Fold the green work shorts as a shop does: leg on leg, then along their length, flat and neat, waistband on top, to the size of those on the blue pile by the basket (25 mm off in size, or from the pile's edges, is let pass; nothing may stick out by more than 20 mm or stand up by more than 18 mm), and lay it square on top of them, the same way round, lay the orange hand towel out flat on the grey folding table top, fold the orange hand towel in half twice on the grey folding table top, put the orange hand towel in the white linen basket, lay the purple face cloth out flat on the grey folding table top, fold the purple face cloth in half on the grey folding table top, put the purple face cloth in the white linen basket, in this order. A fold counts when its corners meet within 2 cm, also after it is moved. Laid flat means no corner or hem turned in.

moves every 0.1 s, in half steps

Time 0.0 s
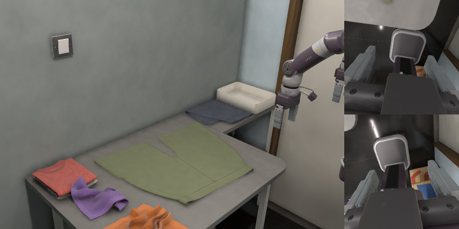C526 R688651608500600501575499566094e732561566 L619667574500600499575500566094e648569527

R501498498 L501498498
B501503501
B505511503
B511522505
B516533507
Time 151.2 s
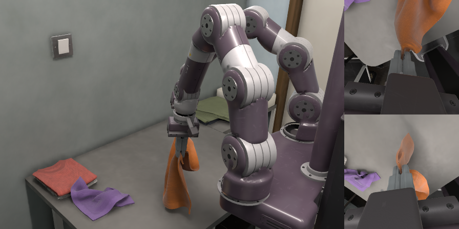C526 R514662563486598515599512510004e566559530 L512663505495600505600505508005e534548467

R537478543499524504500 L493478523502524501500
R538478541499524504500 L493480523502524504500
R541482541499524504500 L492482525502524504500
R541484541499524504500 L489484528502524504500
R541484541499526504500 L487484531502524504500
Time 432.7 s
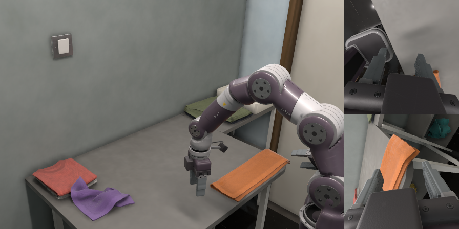C526 R646718590439539569562578510075e683626558 L528692497500600500475500597055e566585467

R506512505498504530500 L488494492500508500500
R506512505497504531500 L488496492502506501500
R505512507497504531500 L488496492502506501500
R505512507497504531500 L488494492500508500500
R506512505497502531500 L487494494500508500500
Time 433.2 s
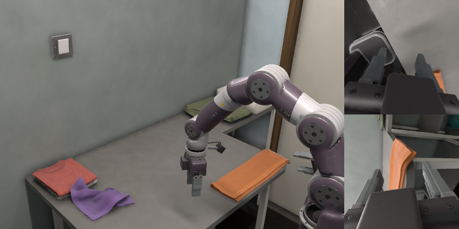C526 R647722592432523570537593505075e689639560 L524691496500600500482500598055e565585465

R506510505497502531500 L488496492500506500500
R506510505498502530500 L488496492500506500500
R505510507498502530500 L488496492500508500500
R505510504496502529500 L490496494500506500500
R505510504496500526500 L490496494500506500500
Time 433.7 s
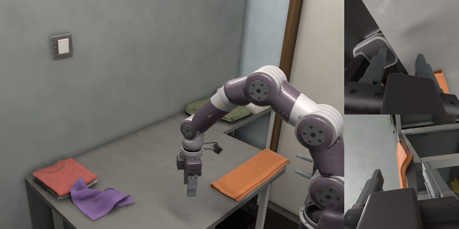C526 R648725594429506570510600501075e692653560 L521690494500600500488500599055e563585465

R503508503497500521500 L492496493
R503504503497500516500 L497496495500504500500
L498498496
R501500498500500503500
hold
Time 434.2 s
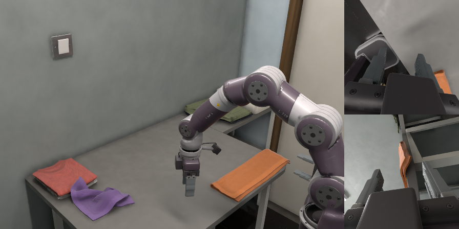C526 R649727595428500570500600500075e693658559 L520690494500600500490500600055e563586464

R500498497
hold
R497498503
R494500510500500500495
R489502519
R486502525501500498497
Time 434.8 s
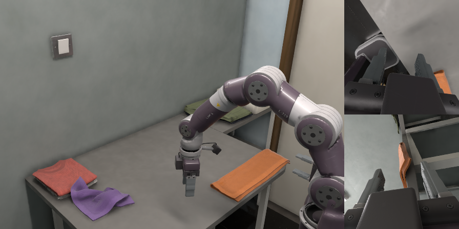C526 R647727597428500570500600500070e691659560 L520690494500600500490500600055e563586464

R482500527
R476500527
R474500527
R474498527500502500495
R472498529
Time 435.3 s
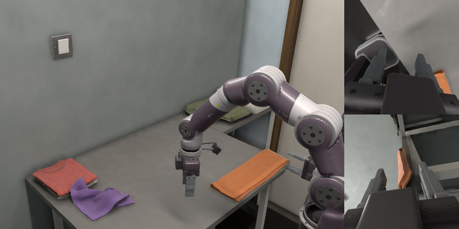C526 R641727605428500570500600500063e683659564 L520690494500600500490500600055e563586464

R472498529500500500500
R473498525
R475498520500500500497
R480498514
R487498510
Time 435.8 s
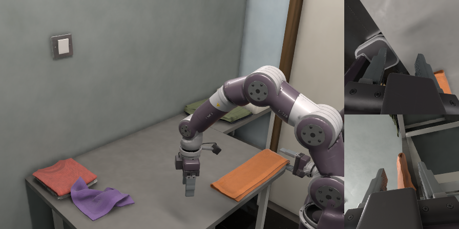C526 R633727612428500570500600500060e675659566 L520690494500600500490500600055e563585464

R493498505
hold
hold
R500496500500500500492
R500494500500500500483
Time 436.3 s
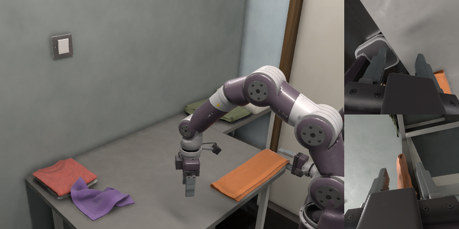C526 R632727613428500570500600500043e674659566 L520690494500600500490500600055e563585464

hold
R501496498
R501496498500500500492
hold
hold
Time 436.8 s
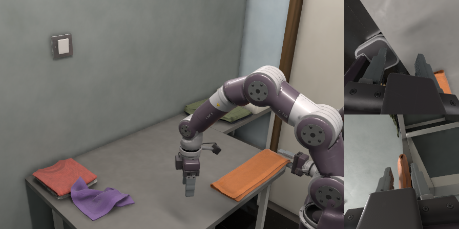C526 R632727613428500570500600500035e674658566 L520690494500600500490500600055e563585464

R500496497500500500491
R501496498
R501496498
hold
R501498498500500500494
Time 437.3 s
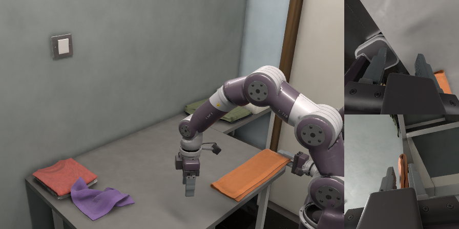C526 R633726613428500570500600500020e674658566 L520690494500600500490500600055e563585464

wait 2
R500496497500500500490
R500496497500500500490
hold
R501498498500500500497
R501498498500500500497
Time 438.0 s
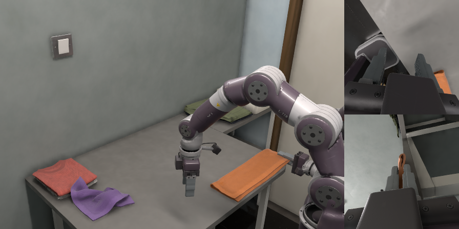C526 R633726613428500570500600499010e675658566 L520690494500600500490500600055e563585464

R501496498500500500495
R500496500500500500495
R500498500502500501495
hold
R501498498500500500500
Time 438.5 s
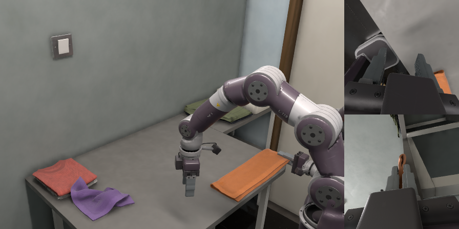C526 R633726613428500570500600500009e675658566 L520690494500600500490500600055e563585464

hold
hold
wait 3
R500494497503500497500
R500492497505500494500
R500488497511500491500
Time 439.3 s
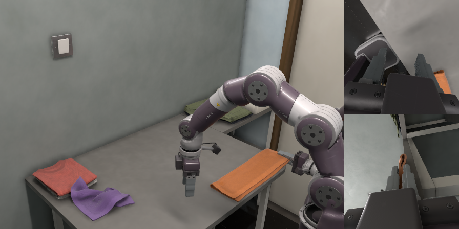C526 R633725613429501570502600502009e675657566 L520690494500600500490500600055e563585464

R500486494513500488500
R500484494515500486500
R497482495516500485500
R497482495517500483500
R497482495518500482500
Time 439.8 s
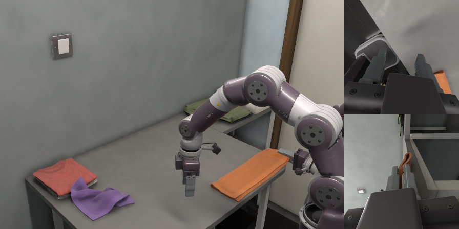C526 R632722612429501570515598515009e674653566 L520690494500600500490500600055e563585464

R495482493518500482500
R497484492517500483500
R497484492519498484500
R494484492518498482500
R494482492518500482500
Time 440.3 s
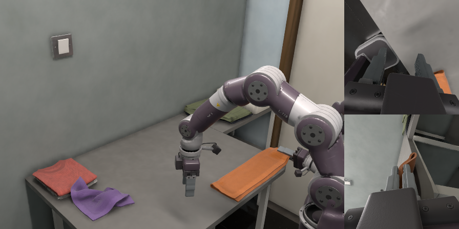C526 R631718611428500570530590531009e673649565 L520690494500600500490500600055e563585464

R494484489517500483500
R492484488517500483500
R491482489517500483500
R491480489517500483500
R492480488518500482500
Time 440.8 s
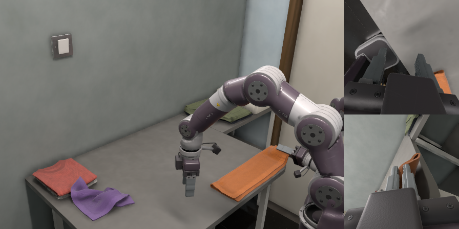C526 R629714608429500570544579544009e671645564 L520690494500600500490500600055e563585464

R490478487520500483500
R489476485518500482500
R486474483518500482500
R484472481518498482500
R483472480520498483500
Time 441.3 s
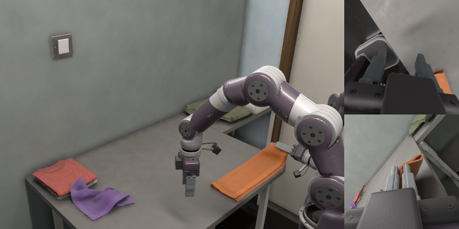C526 R625707604429500570555562556009e667639562 L520690494500600500490500600055e563585464

R483470477518500482500
R481470476517500483500
R480470477517500483500
R480470477519500484500
R481472476516500485500
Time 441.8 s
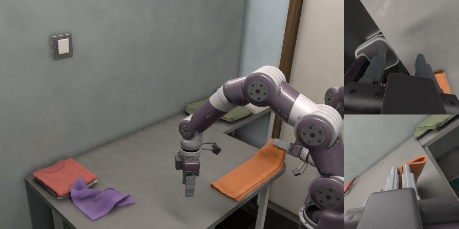C526 R620700598429500570563543564009e662632559 L520690494500600500490500600055e563585464

R481472479515498486500
R481472479515498486500
R480472477515500486500
R480472477513500488500e477474478
R480472477513500488500e478476470
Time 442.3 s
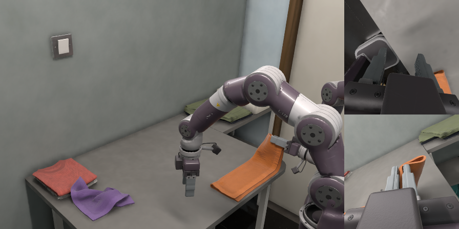C526 R614693593429500570568526569009e656625554 L520690494500600500490500600055e563585464

R480472477513500488500e477476478 Le497500503
R480474475512500489500 L501498498
R480476475512498489500
R478478476513498488500
R477480475513500488500
